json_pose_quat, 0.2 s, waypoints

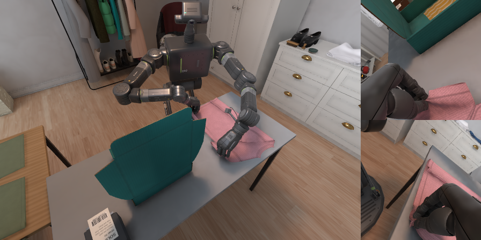R 321 -49 26, -4 2 -100, -31 95 4, 0, tips 12 43 125, 21 55 126, 3 55 126, -13 47 122, -27 49 109. L 678 1 47, -1 -5 -100, -38 92 -4, 0, tips 13 -40 125, 19 -52 126, 4 -50 125, -13 -47 122, -28 -49 109. Base. Camera 1125 -310 782, -69 16 -71, 24 97 -1
{"right": {"position": [0.321, -0.049, 0.026], "rotation": [0.020, 0.159, -0.987, -0.015], "gripper": 0.000, "thumb": [0.012, 0.043, 0.125], "index": [0.021, 0.055, 0.126], "middle": [0.003, 0.055, 0.126], "ring": [-0.013, 0.047, 0.122], "little": [-0.027, 0.049, 0.109]}, "left": {"position": [0.678, 0.001, 0.047], "rotation": [0.012, 0.195, -0.980, 0.022], "gripper": 0.000, "thumb": [0.013, -0.040, 0.125], "index": [0.019, -0.052, 0.126], "middle": [0.004, -0.050, 0.125], "ring": [-0.013, -0.047, 0.122], "little": [-0.028, -0.049, 0.109]}, "base": [0.000, 0.000, 0.000]}

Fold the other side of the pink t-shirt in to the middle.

{"right": {"position": [0.320, -0.046, 0.033], "thumb": [0.017, 0.070, 0.114], "index": [0.020, 0.041, 0.121], "middle": [0.004, 0.046, 0.122], "ring": [-0.013, 0.048, 0.122], "little": [-0.027, 0.050, 0.109]}, "left": {"position": [0.673, 0.013, 0.065], "rotation": [0.012, 0.196, -0.980, 0.019], "thumb": [0.018, -0.065, 0.115], "index": [0.020, -0.037, 0.120], "middle": [0.005, -0.045, 0.123], "ring": [-0.013, -0.048, 0.122]}}
